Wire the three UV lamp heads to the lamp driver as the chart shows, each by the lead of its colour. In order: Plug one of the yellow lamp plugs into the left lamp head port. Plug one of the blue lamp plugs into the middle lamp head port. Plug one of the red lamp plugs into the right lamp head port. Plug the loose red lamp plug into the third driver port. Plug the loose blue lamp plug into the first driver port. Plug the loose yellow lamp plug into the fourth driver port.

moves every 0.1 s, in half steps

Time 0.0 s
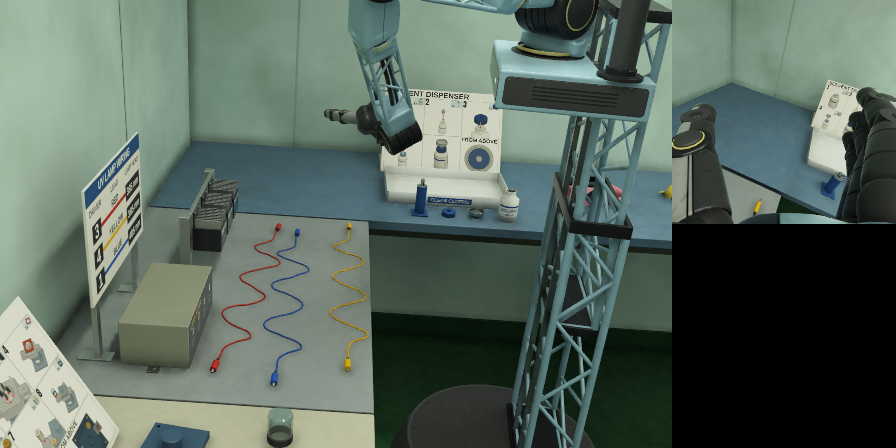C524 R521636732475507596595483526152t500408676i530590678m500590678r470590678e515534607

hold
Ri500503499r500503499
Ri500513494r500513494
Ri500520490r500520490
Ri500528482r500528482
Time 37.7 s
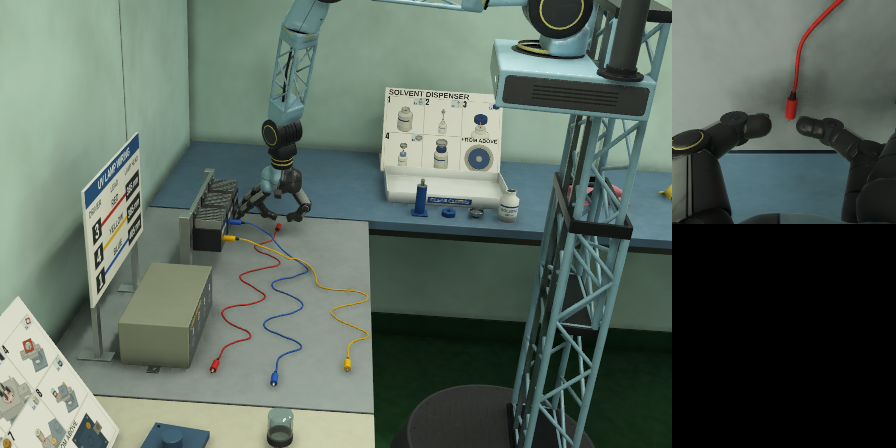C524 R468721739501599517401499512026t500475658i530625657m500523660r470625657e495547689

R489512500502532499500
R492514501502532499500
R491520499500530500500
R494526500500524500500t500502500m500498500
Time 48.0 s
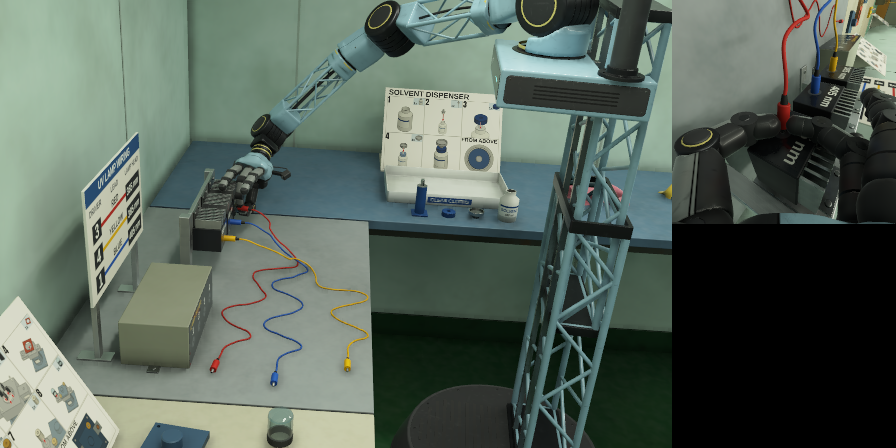C524 R442707720479553418489415448005t500484658i530594677m500512661r470595676e538589763

hold
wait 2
R494502502
R503500501
R511500500
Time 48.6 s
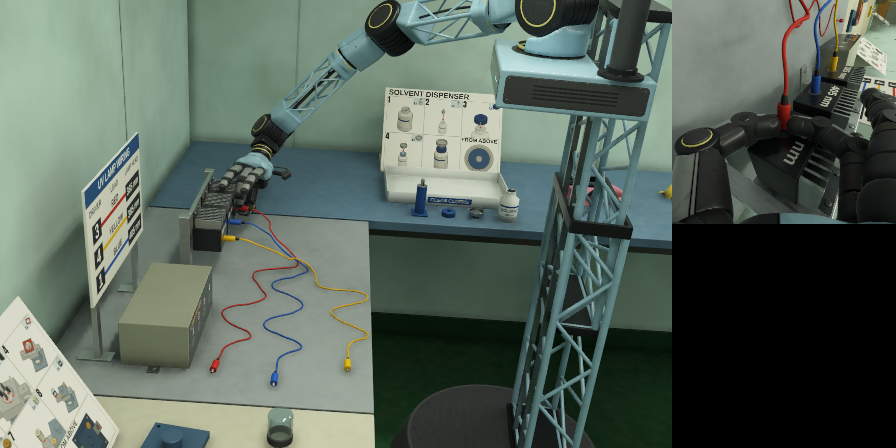C524 R442707720478553418489415448005t500484658i530594677m500512661r470595676e539588764

R520500501499500498500
R526498501
R527494499t500514491i500499500m500476483r500498501
R527492499t500511493i500495502m500481487r500494502
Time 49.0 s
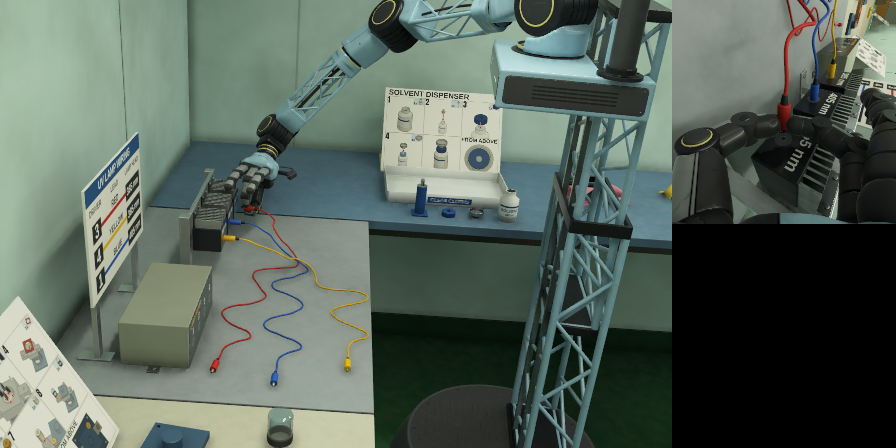C524 R447706720479553418488415448005t500484658i530594677m500512661r470595676e542586768

R527492499t500507495m500486491r500495502
R517496500i500499501r500498501
R506498500i500502499r500502499
hold
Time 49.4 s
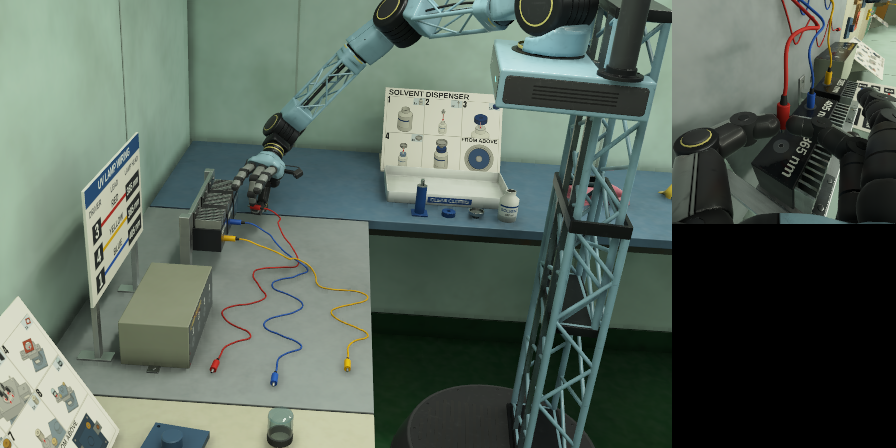C524 R451705720479553418488415448006t500483658i530591678m500512661r470591678e544584770

hold
Ri500502499m500487492r500502499
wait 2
R502500499
R517500500
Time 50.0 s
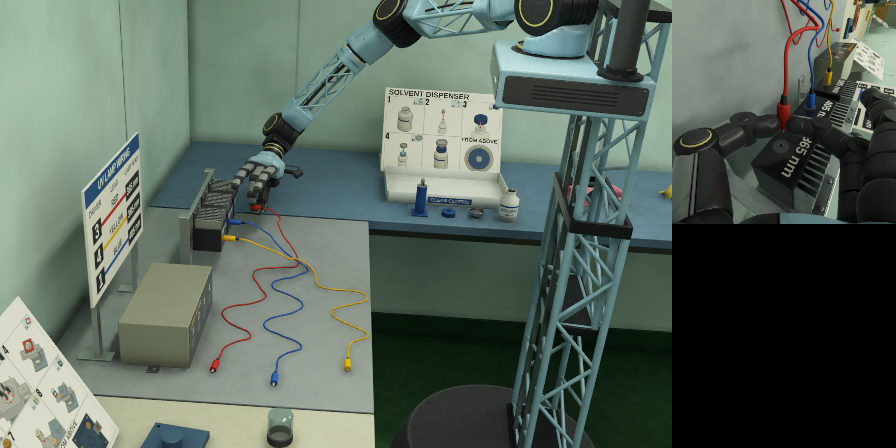C524 R451705720479553418488415448006t500483658i530593677m500512661r470593677e544584770

R532498499502500499500
R543496501507504495500
R543496501513510489500
R537496503518514485500t500509495i500501500m500485491r500501500
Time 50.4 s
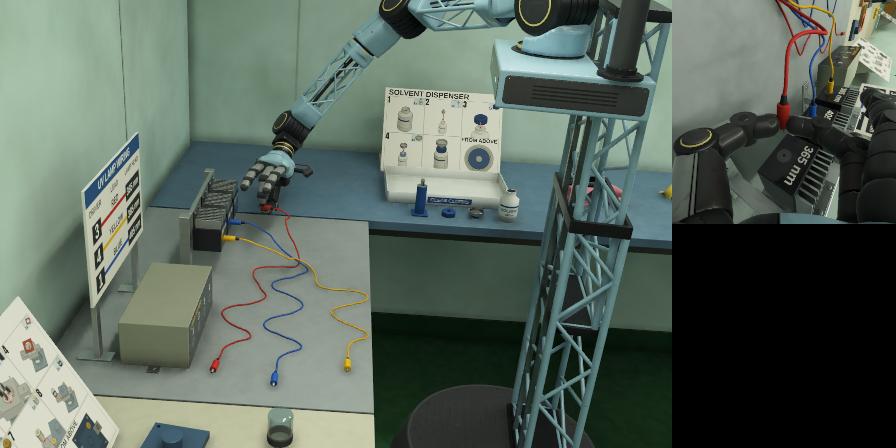C524 R458705720478558422483419444006t500483658i530593676m500512661r470593677e548576775

R531496504523518481500t500511494m500482489e489412506
R525498506525520482500t500513493m500480487e480412497
R525500506525520482500t500514491m500477484
R527502505525520482500t500516490m500475482
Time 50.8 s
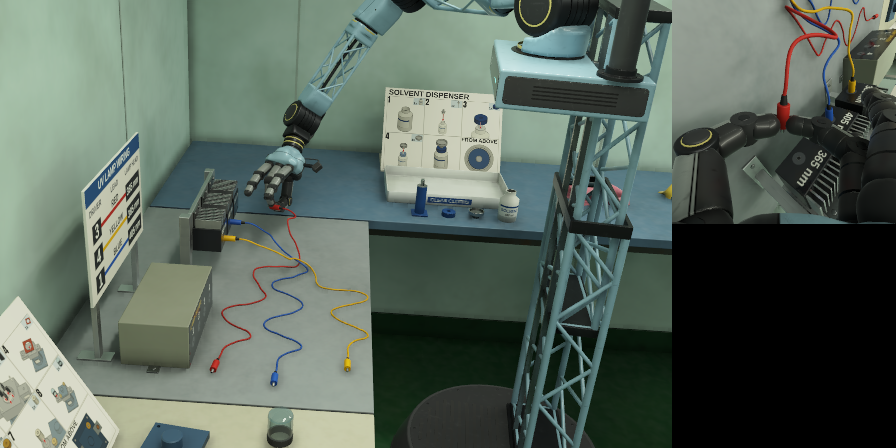C524 R464705722476573436465432435005t500484658i530594676m500512661r470594676e546559776

R525504506524522485500t500517489m500472480
R525508504525524487500
R525510506525524487500
R525512506526524489500
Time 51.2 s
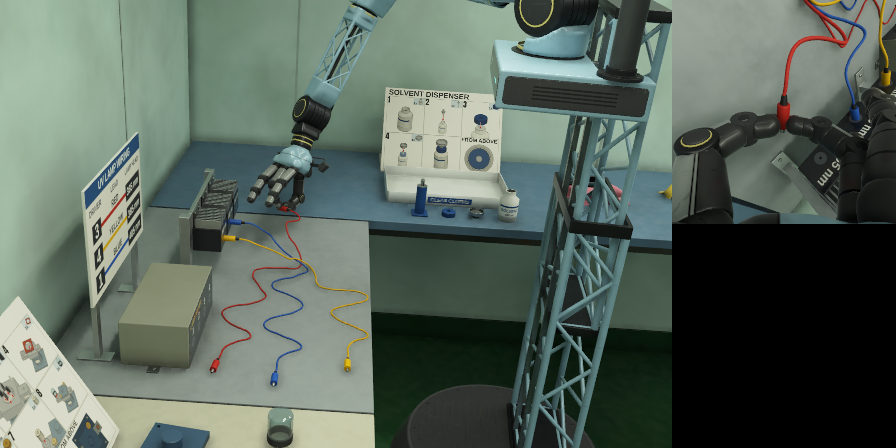C524 R470707724474585455447448433005t500484658i530594676m500512661r470594676e540546771

R525516506526524489500
R525520504524526491500
R525522506525526493500
R527524505525526493500
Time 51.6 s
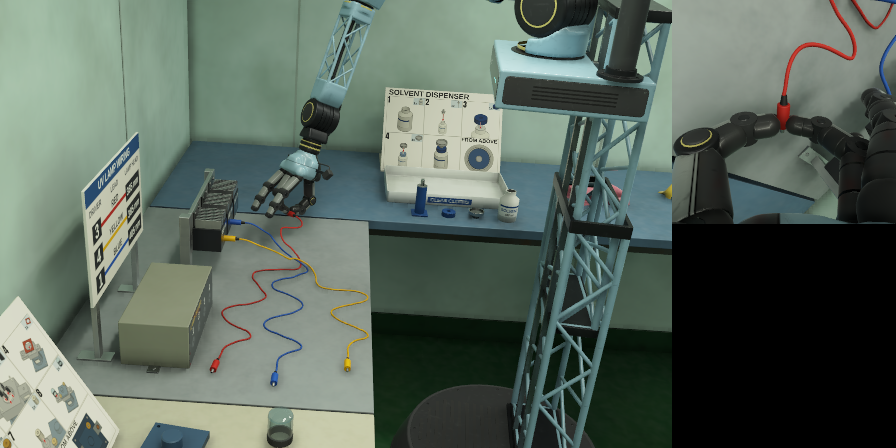C524 R475711726473593476432463437005t500484658i530594676m500512661r470594676e533540764

R525526504524526496500
R524532502525528497500
R523536504523526498500e468524469
R518542502518518498500e475538479
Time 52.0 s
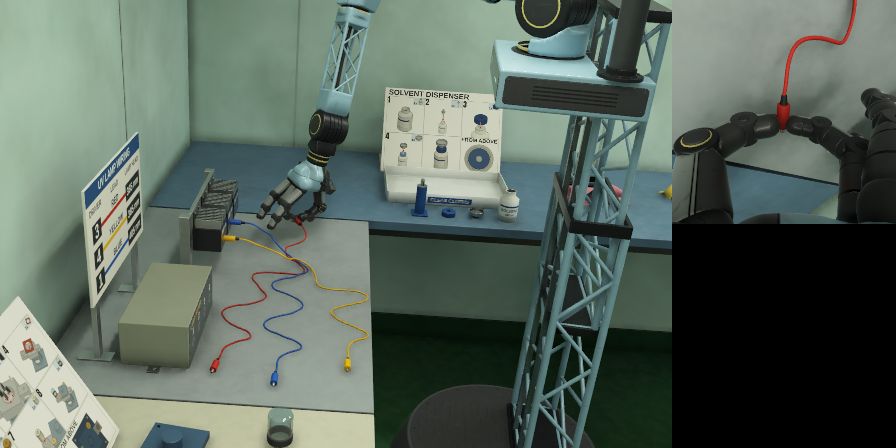C524 R480717727472596497420475446005t500484658i530594676m500512661r470594676e526542757

R511546500511510500500e486546490
R504544499504504501500t500516489m500474481e492542496
R500534500t500514491i500499500m500477484r500499500e494536496
R500520500t500511493i500498501m500481487r500498501e497520499
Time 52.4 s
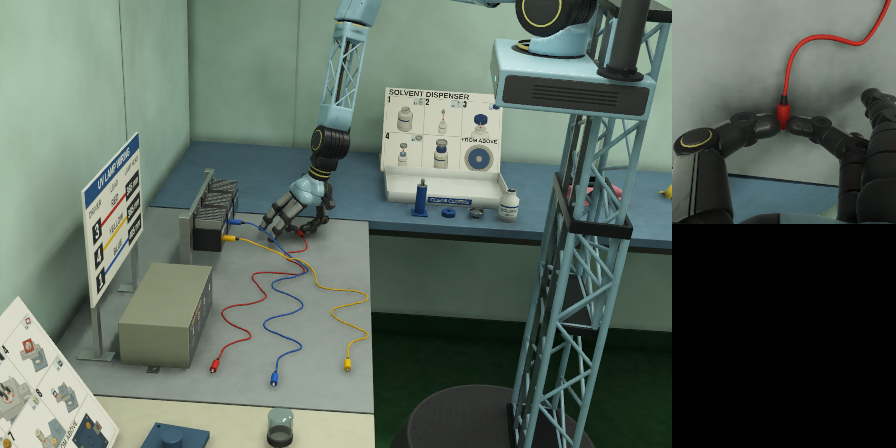C524 R481726728472596503417477449005t500484658i530594676m500512661r470594677e524550756

Rt500508495i500498501m500486491r500498501e500510500
Rt500509495i500499500m500485491r500499500
Rt500508496i500501500m500487492r500501500
hold
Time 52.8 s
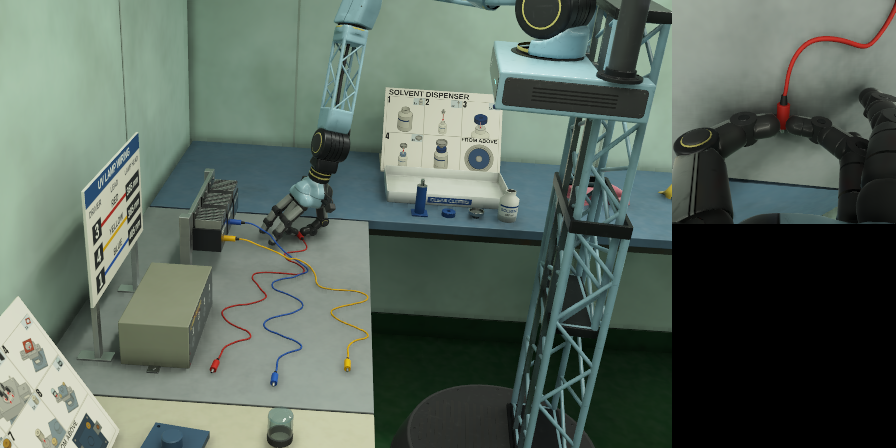C524 R481727728472596503417477449005t500483658i530592677m500512661r470592677e524551756

Rt500508495r500502499
hold
R500504500
R500506500
R500508500
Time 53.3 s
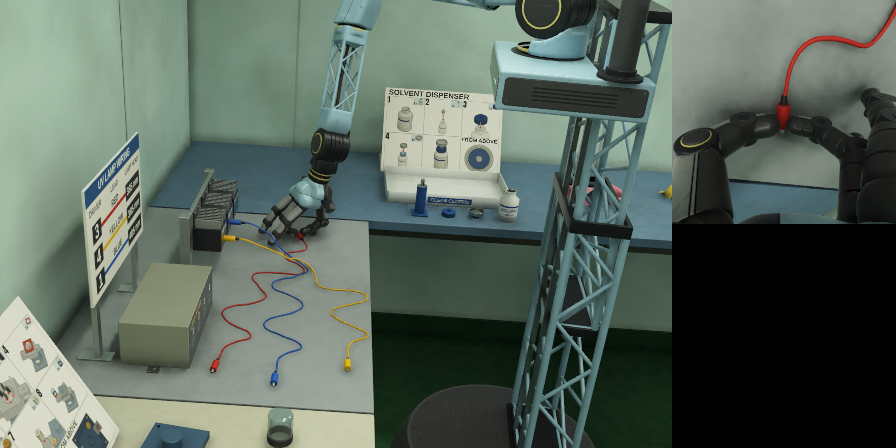C524 R481727728472596503417477449005t500483658i530594677m500512661r470594676e524552756

R500508500t500509494i500500499m500485490
R500498500t500512493m500481488
Ri500501499m500480487
hold
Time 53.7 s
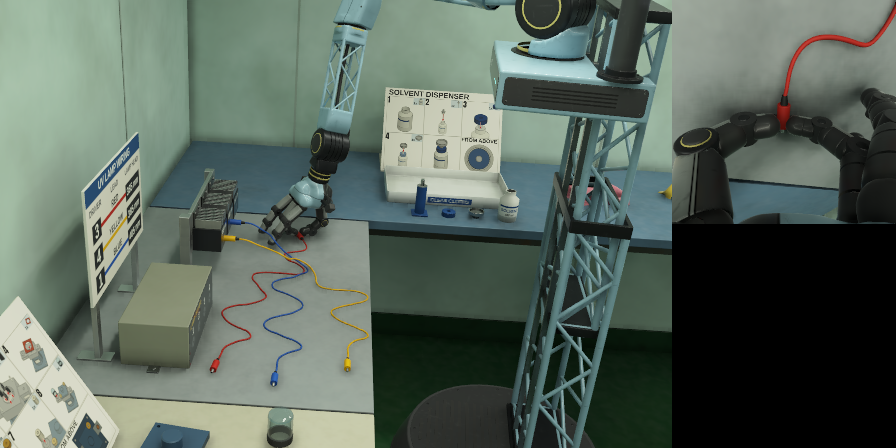C524 R481727728472596503417477449005t500484658i530594676m500512660r470594676e524551756

hold
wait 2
Rt500509495m500484491
R502498499t500503498m500494497
Rt500499500m500500501
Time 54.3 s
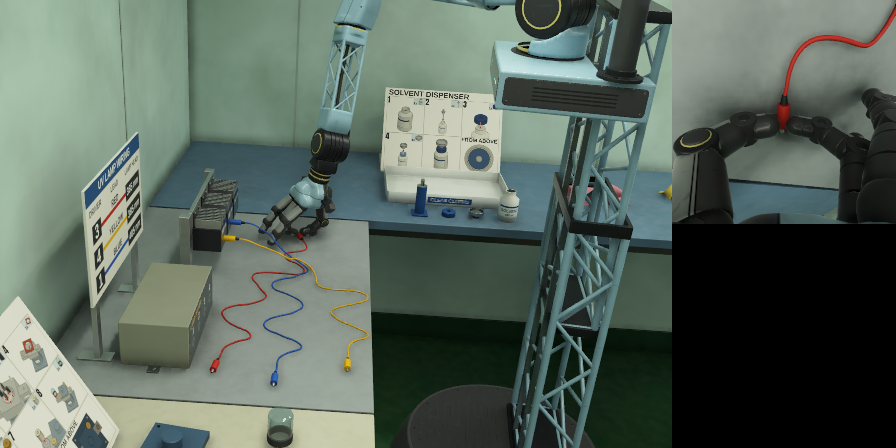C524 R481727728472596503417477449006t500483658i530595676m500512660r470594676e524552756

R500498500m500501500
Rt500499500
Rt500499500m500502499
Rt500496500m500503500
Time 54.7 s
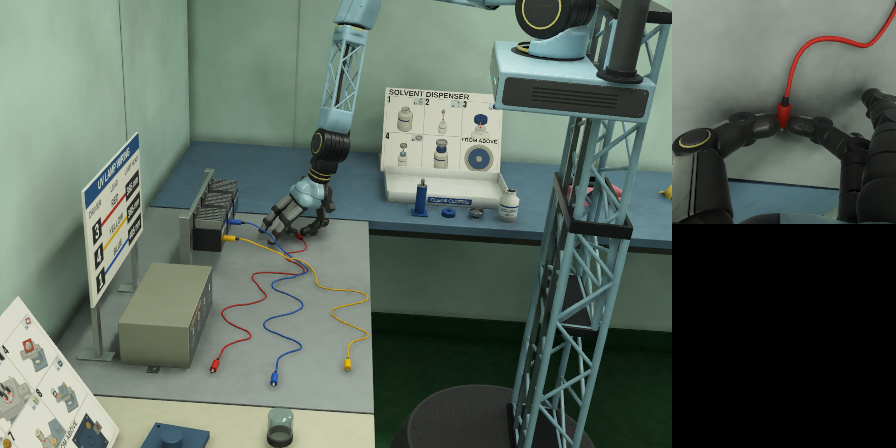C524 R481727728472596503417477449008t500482658i530595676m500513661r470594676e524551756

Rt500493500i500512494m500508500r500513494
Rt500491500i500517491m500510500r500517491
Rt500491501i500517490m500511500r500520488
Rt500494500i500516489r500516489
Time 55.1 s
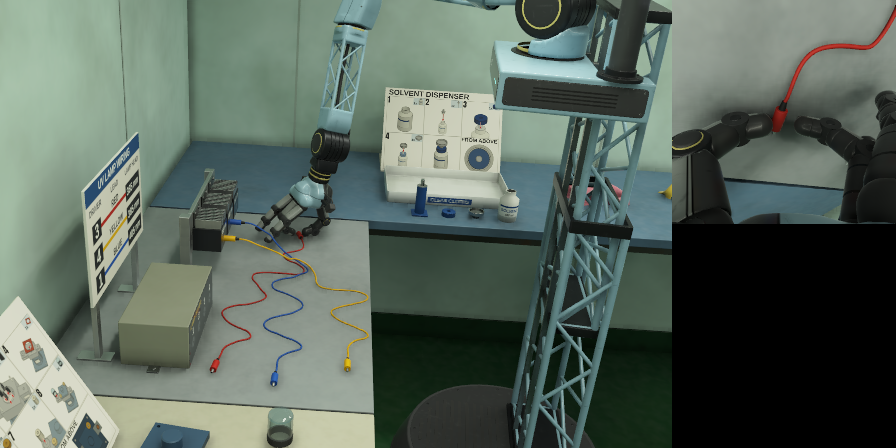C524 R481727728472596503417477449025t500474658i530609669m500523660r470609669e524551756

Ri500513490m500504500r500514490
Ri500510493r500510492
Ri500507495
R500492500t500503500i500504497m500499499
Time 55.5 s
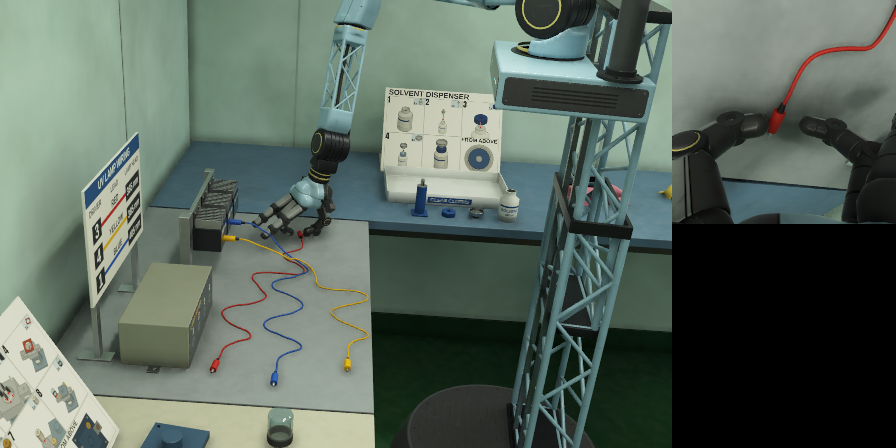C524 R481727728472596503417477449032t500471657i530623658m500527661r470623658e524551756

R500478500t500505499i500499500m500495498r500499500
R500466500501504497500t500501501i500500499m500498500r500501499
R502464499503512490500t500501500i500500499m500497499r500501500
R504472499505520485500t500505498i500496503m500490496r500496503
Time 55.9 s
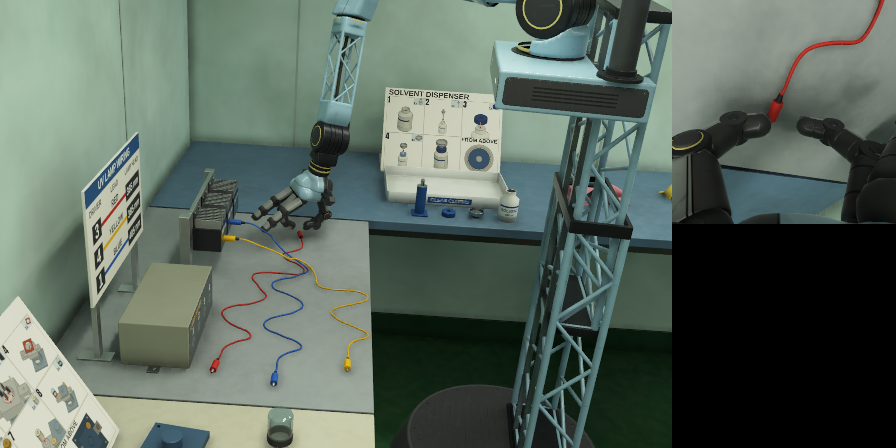C524 R482721728475597505415480452027t500474658i530623658m500524660r470625657e521544751

R502482499506524483500t500499500i500502499m500499500r500500501
R503490501506526483500t500500501i500501500m500502501r500500499e438464393
R501494502507526483500t500498501i500503498r500505496e440476388
R503498501507524485500r500505496e441484379
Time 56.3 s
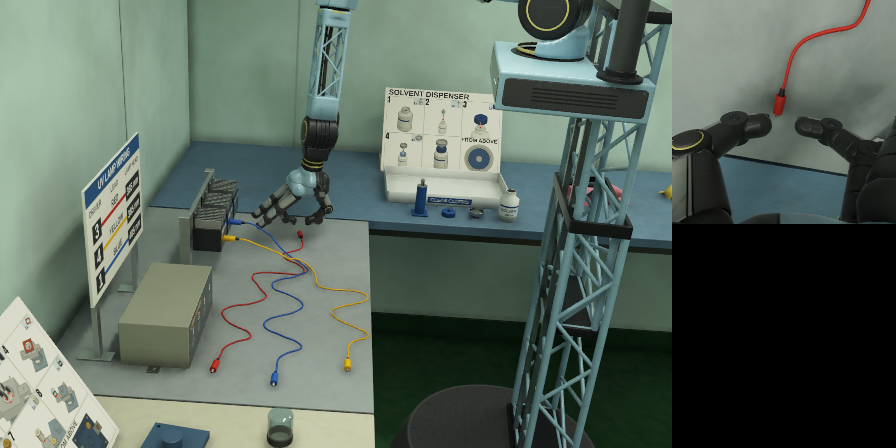C524 R482718729487598512406492468025t500475658i530625657m500523659r470621660e510537732

R504502501508520487500r500503497
R500502500507514489500r500503497
R496498501504508494500
Rr500501499
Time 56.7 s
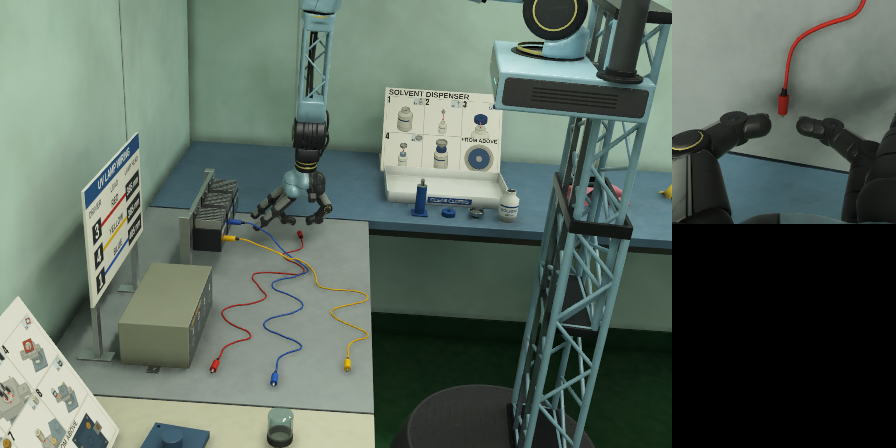C524 R482718728495599516402499478026t500474658i530625657m500523660r470624657e500536709

hold
hold
R502516495
R502530495500502500500
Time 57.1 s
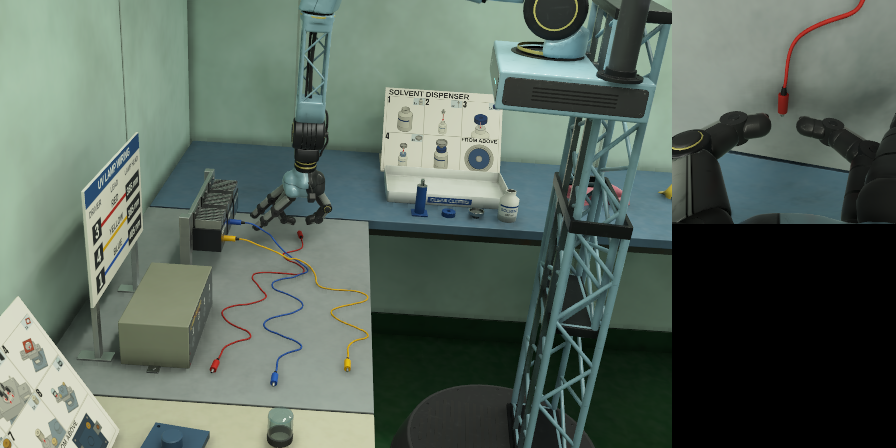C524 R482719728496598517402499478026t500474658i530625657m500523660r470625657e500537708

R504540499
R502540499t500502500m500499500e502540523
R499536498t500505500m500496500
R501528497
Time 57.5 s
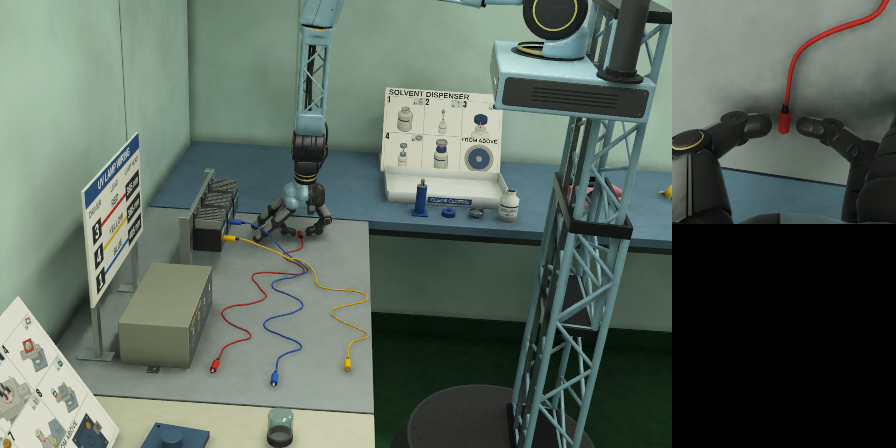C524 R483728728496598517402500479024t500475658i530625657m500523660r470625657e500545710

R500514500t500504500m500496500
Rm500496501
R500506500t500502501m500496501
Rt500502501m500496501
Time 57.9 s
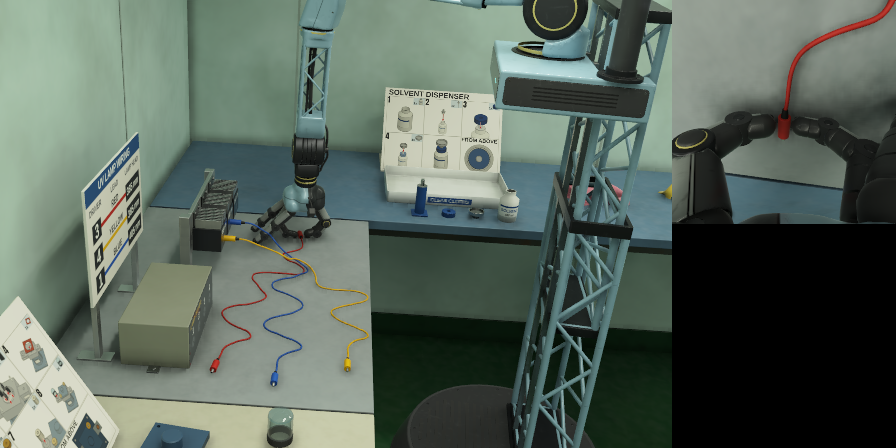C524 R483729728495598517402499479016t500479657i530625656m500518659r470625657e500546712

Rt500503501m500496501
Rt500503501m500496501
Rt500503501m500496501
Rt500500501m500501501
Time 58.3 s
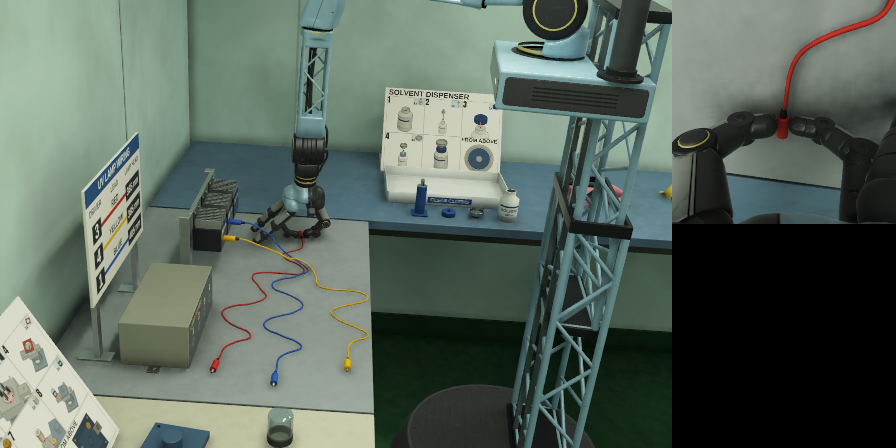C524 R483729728495598517402499479010t500481657i530625657m500515660r470625657e500546712

Rt500504497i500498502m500491495r500497503
Rt500511494i500494505m500481488r500493506
Rt500516491i500490508m500473482r500493506
Ri500491508m500476484r500492506
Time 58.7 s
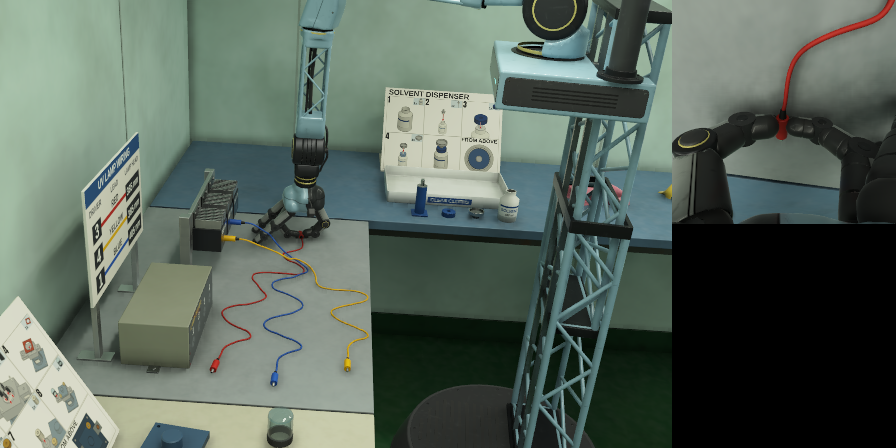C524 R482729728495598517402498479006t500483656i530624657m500512658r470619662e500546714

Rt500516491i500493506m500475484r500492506
Rt500516491i500493506r500492506
R504502501i500492507r500492505
R504486501r500492505
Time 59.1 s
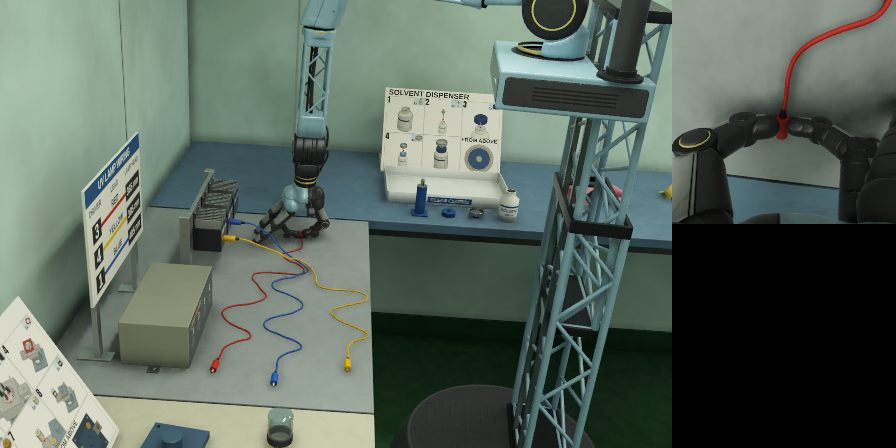C524 R482729728494599516402498479005t500483656i530622659m500512659r470611667e501546716

R504466501501498496500i500491507m500474483r500492505
R499452498493488498500t500515492i500489508m500476485r500492505
R489448493485480501500t500511494i500491506m500481488r500492505
R486456497479476501500t500510495m500483490r500492504
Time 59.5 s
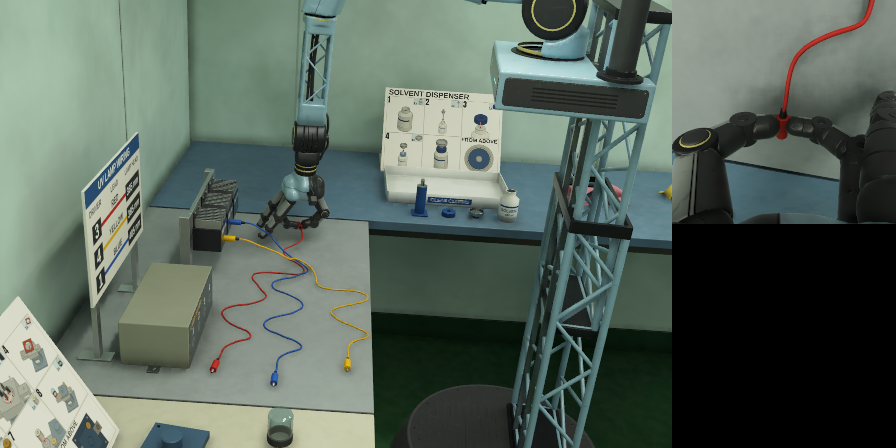C524 R481720727493599511404497472005t500483657i530606671m500512659r470602673e502537716

R483464495477472502500t500512494i500501499m500480488r500496502
R483470494476470504500t500514492m500478485
R483472495477472506500t500515491m500475483r500498500
R483472500477472508500t500516490i500506496m500474482
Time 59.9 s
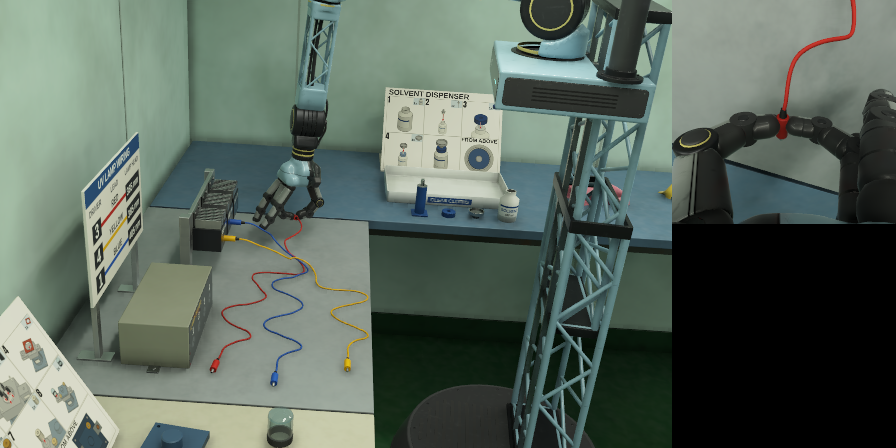C524 R478713726490599494412489454005t500483657i530602674m500512659r470597676e507532724

R480474497477472508500t500517490m500473482e528492554
R481476494476472511500r500499500e527500552
R482478496477474513500e531504557
R482480498477474513500e535508562
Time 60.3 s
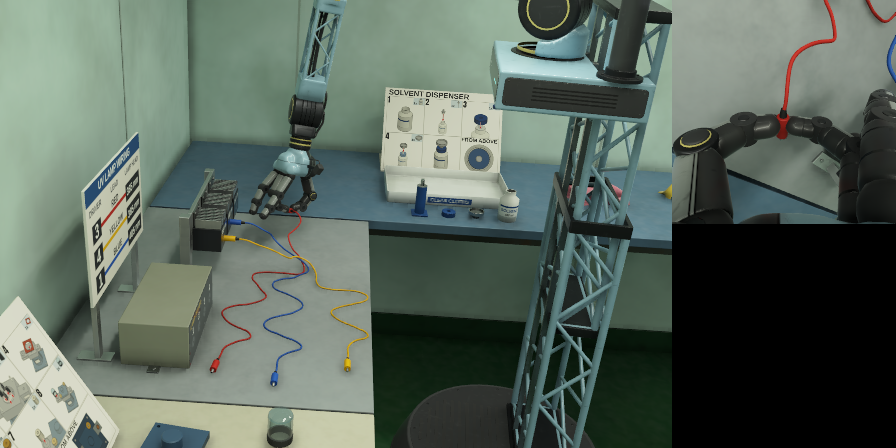C524 R474708724487596476425474439005t500484657i530603674m500512659r470594676e513530735

R482482498478474515500e534514560
R483484494478474516500e534520558
R481484494478474516500e533526556
R482486496479474518500e532532554
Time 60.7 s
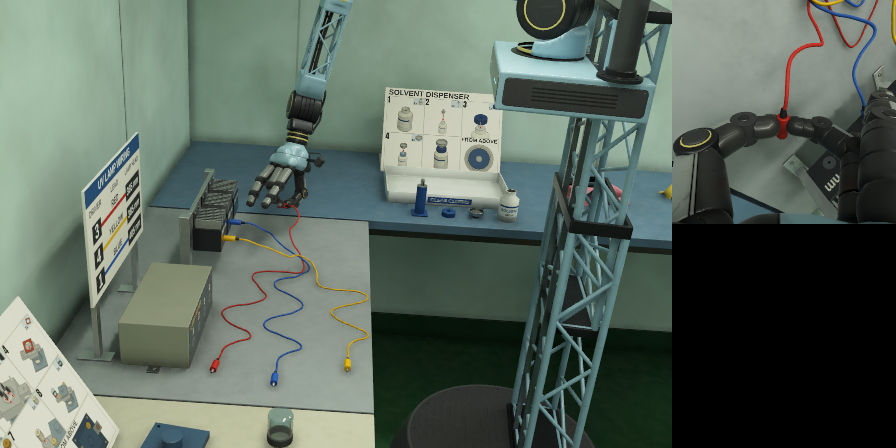C524 R470705723484590459441458431005t500484657i530603674m500512659r470594676e519534746

R482488498479476518500e534532552
R482490496480478520500e533538550
R482490496480478520500
R483494495478478523500
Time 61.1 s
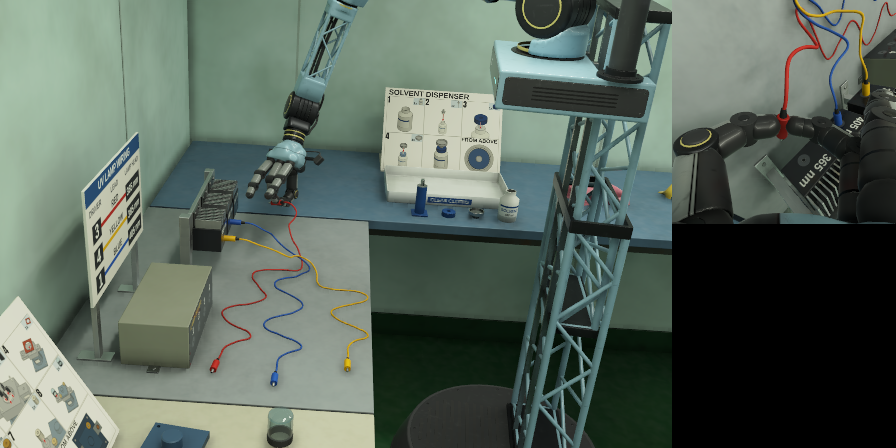C524 R466702722481580443461441430005t500484657i530603674m500512659r470594676e525541756

R481494494479478525500
R482498496481480524500
R477500496481480524500
R464512496482480521500
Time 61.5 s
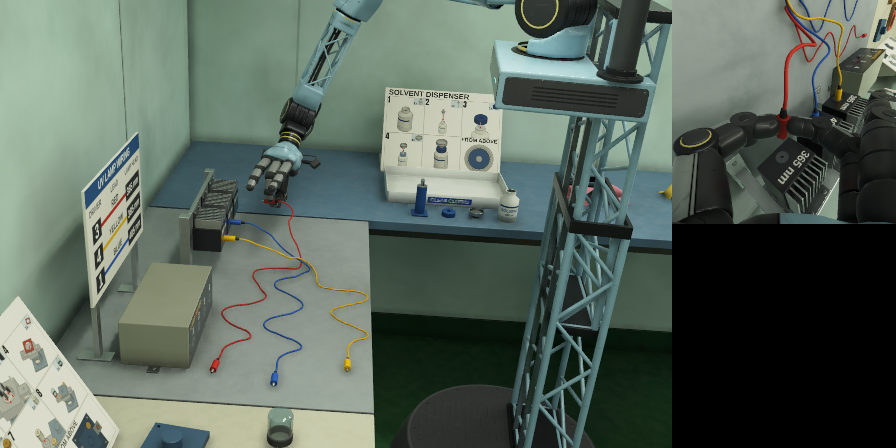C524 R462701720479568429483426434005t500484657i530603674m500512659r470594676e531553763

R453520500483482517500
R456522501487486511500
R467518502494492506500t500516491m500474483
R483510500t500514492m500477485r500499501
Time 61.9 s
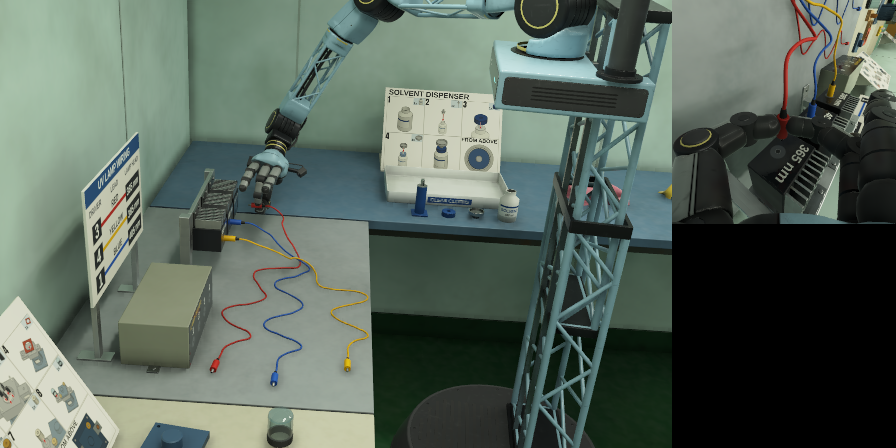C524 R453705720482559421497420440005t500484657i530603674m500512659r470594676e529568761

Rt500511494i500503498m500481489r500496502
Rt500508497m500486493
Ri500504498r500498501
R498500501498500501500t500508496i500505497m500486492r500501500
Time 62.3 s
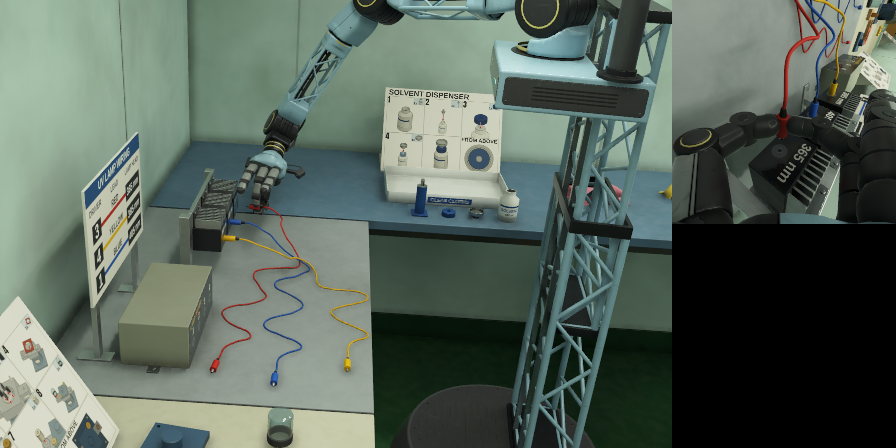C524 R453706720481559422497420440006t500483658i530602674m500512660r470591678e529569760

R488502502496496501500
R480504503494494502500r500502499
R475504501494494502500
R479502501496496499500
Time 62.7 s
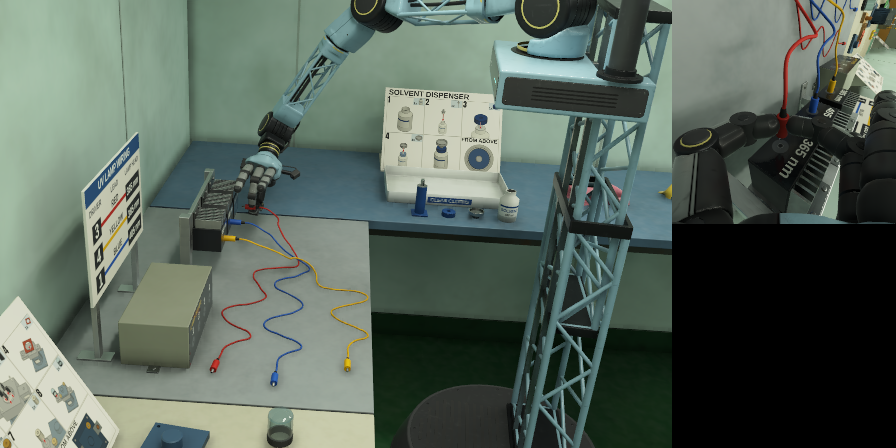C524 R449706720484556419500418443006t500483658i530607671m500512660r470593677e528575758

R482500502
R485502501498500501500
R485500499
R487500500
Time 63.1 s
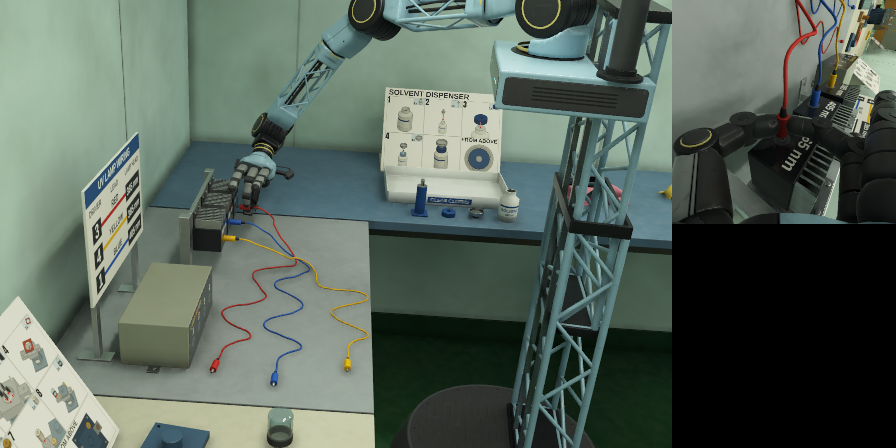C524 R445706720484555418501417444006t500483658i530607671m500512660r470594677e526579755

R492500501
Rt500510494i500501499m500483489r500501500
Rt500512493m500480487
Rt500514492m500478485
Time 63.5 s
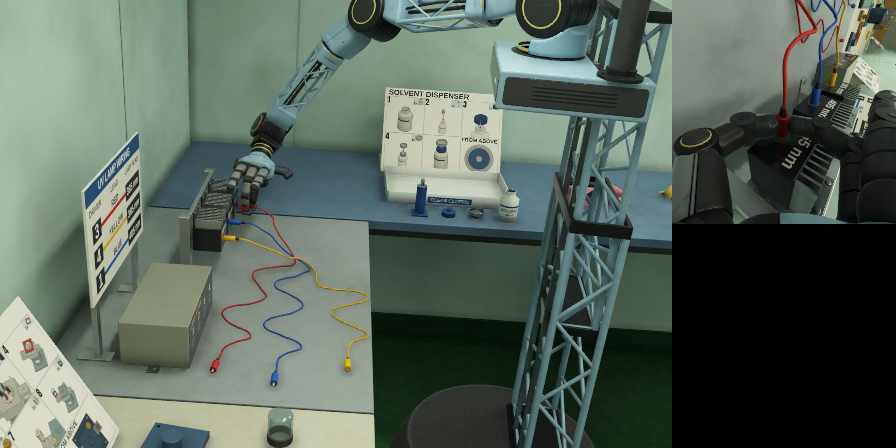C524 R445706721484555418501417444006t500483657i530605672m500512660r470595676e526579755

Rt500516490m500474482
R493500498t500518489m500472479
R489500498
R484500497
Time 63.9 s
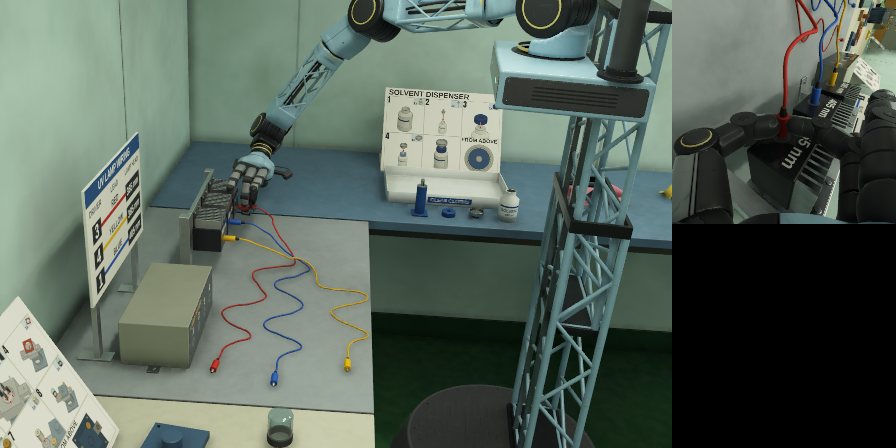C524 R444706720484555418500417444005t500484657i530603673m500512660r470595676e526580755

R482500498t500517489
R479500501
R481500501
hold
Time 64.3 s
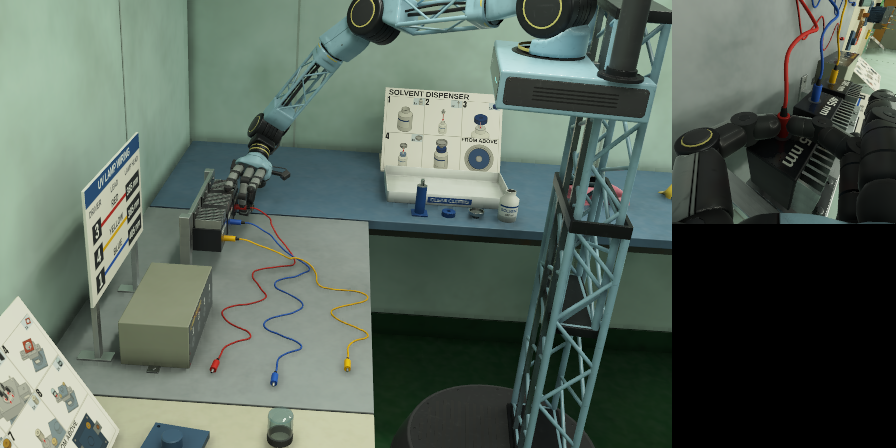C524 R443707720484555418500417444005t500484657i530603673m500512660r470595677e526581753

hold
R494498500
R503498501
R504498501
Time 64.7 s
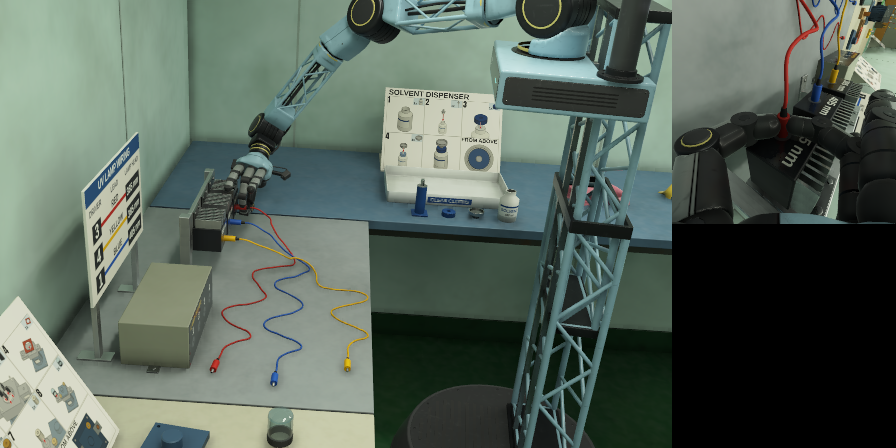C524 R443707720484555418500417444005t500484657i530603673m500512660r470595677e526580754

hold
Rt500515491m500474483r500499500
Rt500517489m500472480
Rt500513492i500504498m500478486
Rt500505497i500501499m500492496r500501500
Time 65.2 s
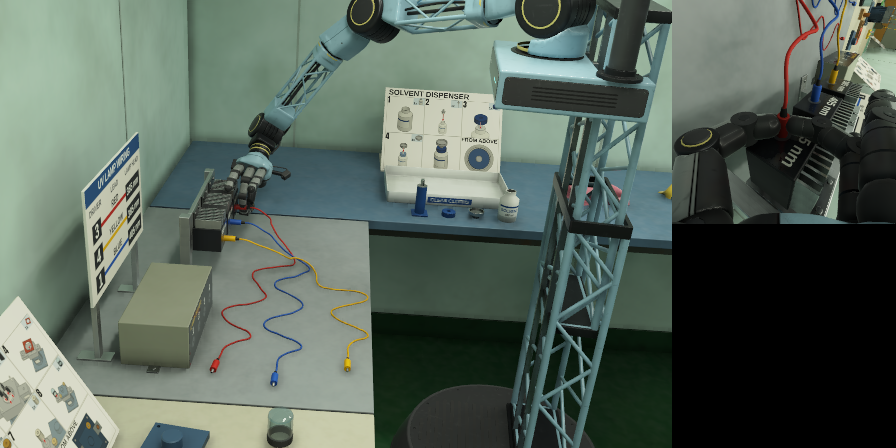C524 R443706720484555418500417444005t500484657i530603673m500512660r470594677e526580754

R500500500t500499500i500499500m500499500
Ri500499501m500501500
Rt500499500
Rm500500499
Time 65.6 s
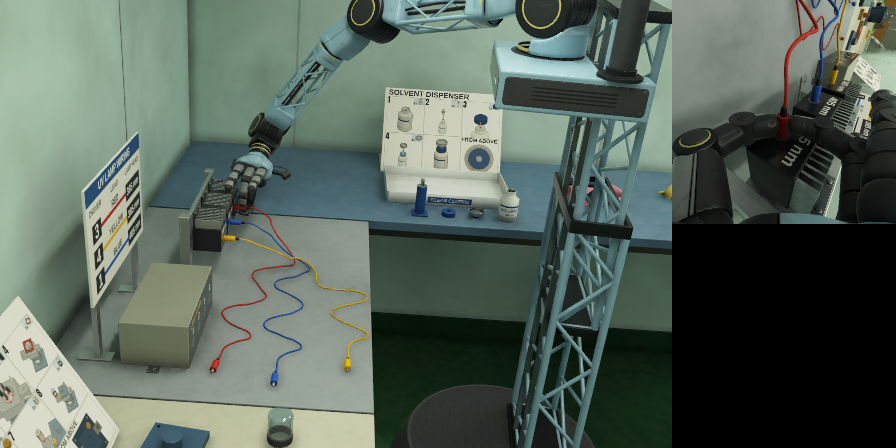C524 R443706720484555418500417444009t500482658i530604673m500514661r470595677e526580754

Rt500497499i500502499m500503499r500504498
Rt500493500i500508495m500507499r500512493
Rt500492500i500514490m500508499r500517491
Rt500496500i500511492m500505500r500519489
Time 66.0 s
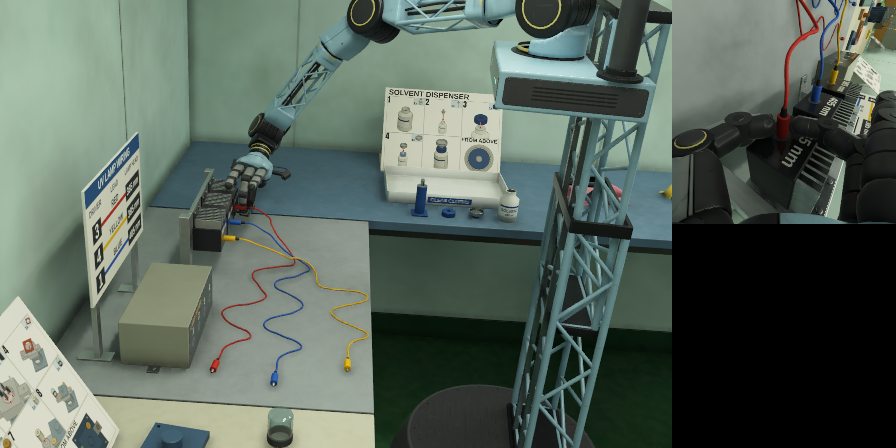C524 R443707720484555418500417444019t500477657i530610669m500519659r470605671e526580754

R503498501t500500501i500506495m500501500r500516489
R520496501t500498501i500510492m500503501r500511491e500480506
R541492507503498501500t500495501m500506501r500509492e507462519
R559480517506494500500t500491501i500511491m500509501r500508493e518440532
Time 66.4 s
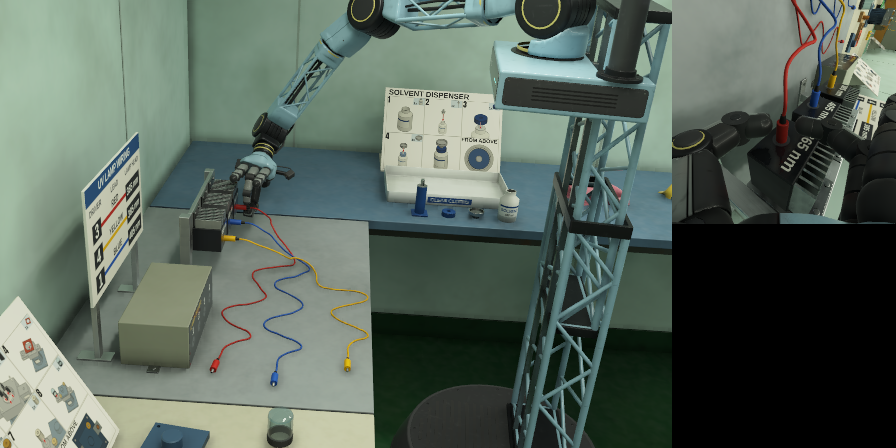C524 R448706721484555418501417444025t500475658i530618663m500523660r470619662e526576756

R568466524512490498500t500489501i500505496m500510500r500505496e515414529
R561464499518484491500i500504497r500505496
R547468466523480481500t500495500r500502498
R534472441525480476500t500498499m500502500
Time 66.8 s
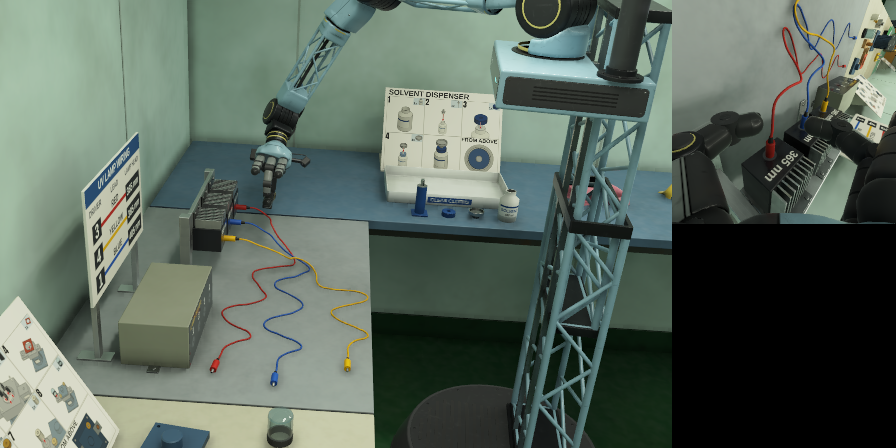C524 R460700721495565424502424435044t500465659i530624658m500533660r470624658e525558757

R527474435527478475500r500501499
R527476433528478477500
R526478431529478479500r500503497
R525482429529478481500
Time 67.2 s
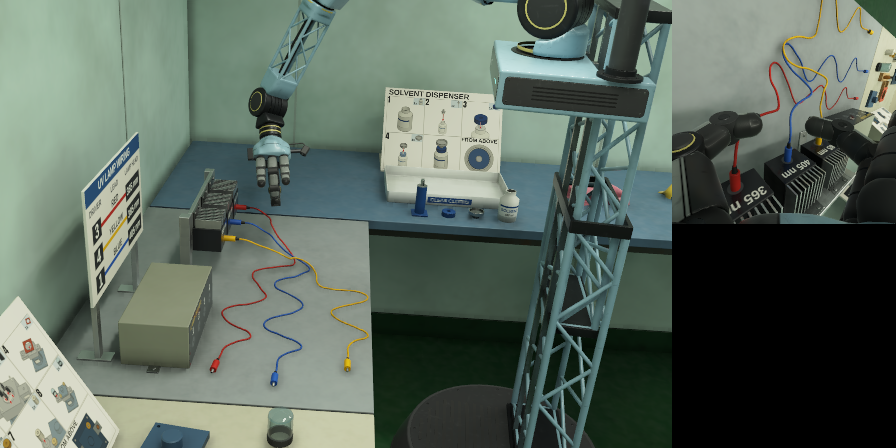C524 R467695708516578439502438421045t500465658i530624658m500533660r470623659e513541739

R523482428531478485500e443436367
R520482427532478488500
R520484425533478490500
R521486424532478495500
